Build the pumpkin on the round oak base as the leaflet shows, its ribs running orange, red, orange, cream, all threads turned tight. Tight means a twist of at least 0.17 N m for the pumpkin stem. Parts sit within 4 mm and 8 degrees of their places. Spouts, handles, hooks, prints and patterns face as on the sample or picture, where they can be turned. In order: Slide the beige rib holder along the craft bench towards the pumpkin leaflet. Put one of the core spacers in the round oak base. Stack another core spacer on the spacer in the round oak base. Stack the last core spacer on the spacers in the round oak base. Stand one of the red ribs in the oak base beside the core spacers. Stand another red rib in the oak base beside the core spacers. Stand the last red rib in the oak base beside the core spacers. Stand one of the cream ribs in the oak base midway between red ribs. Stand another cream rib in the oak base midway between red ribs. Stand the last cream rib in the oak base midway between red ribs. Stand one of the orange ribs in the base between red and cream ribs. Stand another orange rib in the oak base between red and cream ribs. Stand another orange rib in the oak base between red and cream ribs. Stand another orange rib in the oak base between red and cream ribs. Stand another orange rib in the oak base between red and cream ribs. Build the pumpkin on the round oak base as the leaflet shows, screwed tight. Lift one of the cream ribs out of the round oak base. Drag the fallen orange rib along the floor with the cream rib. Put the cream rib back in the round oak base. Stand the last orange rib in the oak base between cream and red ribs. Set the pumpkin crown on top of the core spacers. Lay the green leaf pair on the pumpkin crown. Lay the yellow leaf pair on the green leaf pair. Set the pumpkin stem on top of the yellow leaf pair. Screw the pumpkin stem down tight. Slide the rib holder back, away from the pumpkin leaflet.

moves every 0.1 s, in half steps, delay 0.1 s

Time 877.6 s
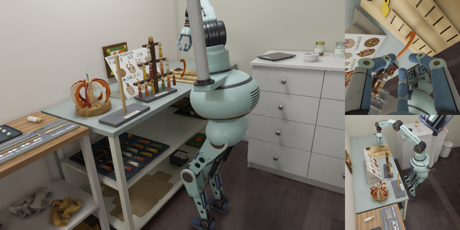C524 R517579712474595482588516455030t500477647i520511647m480512647e535495640

R502538498492514502500
R497532496498508502500
R497518496
R500504498500500500500
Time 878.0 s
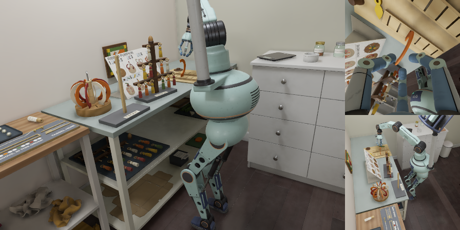C524 R517588711469593479581514443030t500477647i520511647m480512647e536500643

R500500500
hold
R500502500
R500512500
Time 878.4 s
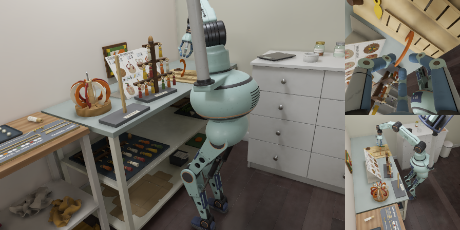C524 R517588711469593479581514444030t500477647i520511647m480512647e536500643

R498524498500500498500
R495532497
R495534495
R495530497
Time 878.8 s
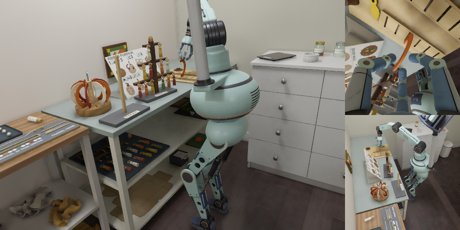C524 R516594710470593479581513443030t500477647i520511647m480512647e536502644

R498522498
R498512498
hold
R500500500
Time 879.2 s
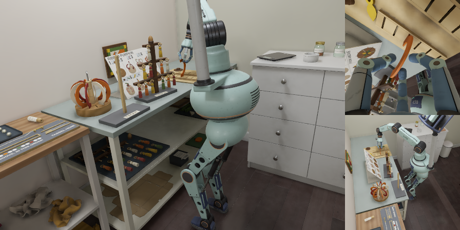C524 R516598710470593479581513443030t500477647i520511647m480512647e535504644

Rt500505500i495497500m504497500
hold
Rt500505500i495497500m505497500
Rt500505500i495497500m505497500
Rt500505500i495497500m505497500
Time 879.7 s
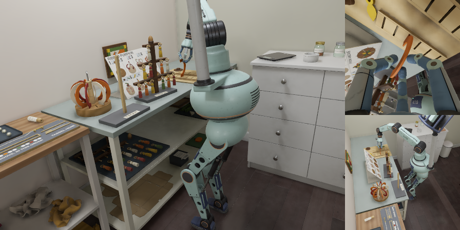C524 R516598710470593479581513443020t500482647i516509647m484509647e535504644

Rt500505500i495497500m505497500
Rt500505500i495497500m505497500
Rt500505500i495497500m505497500
Rt500500499i494497499m501499499
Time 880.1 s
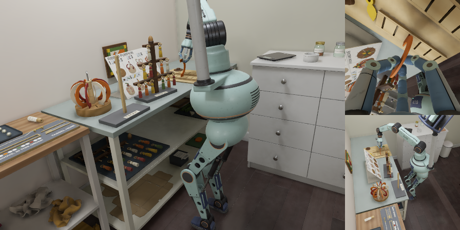C524 R516598710470593479581513443009t500487647i511506647m489506647e535504644

Rt500502499m502498499
Rt500509496i491494494m510494494
Rt500516492i484490488m518490489
Rt500520489i480487483m522487484
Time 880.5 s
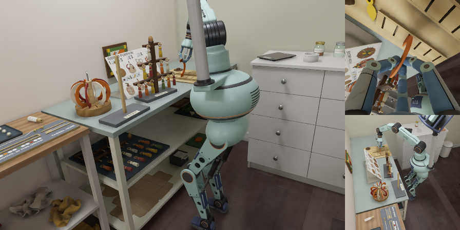C524 R516598710470593479581513443004t500488647i506505647m492505647e535504644

R500494500m520487485
R500486500t500518490i481487485m519487486
R502476500
R502472500
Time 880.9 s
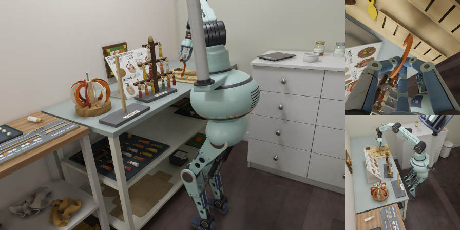C524 R516596710470593479581513443001t500489647i505505646m494505646e535502644

R502474500
R500480500
R500488500
hold
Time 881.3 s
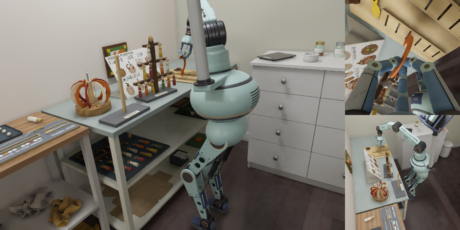C524 R516591710470593479581513443001t500489647i505505646m494505646e535500643

hold
hold
R497482496500498500500
R492462491502494502500
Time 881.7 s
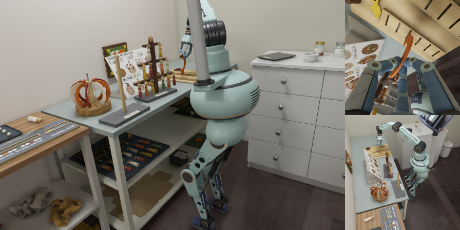C524 R516589710470593479582513444001t500489647i505505646m494505646e535499642

R482442479507486503500
R469426467509476504500
R462416459511470504500i482487486m518487486
R459414455513466506500
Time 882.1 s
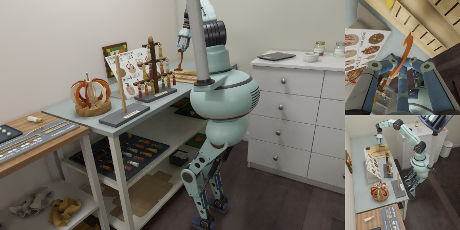C524 R511577705471594480588518456001t500489647i505505646m494505646e533490637

R456418453513464506500
R456422451513464506500
R454428452513466506500
R454430452513464506500
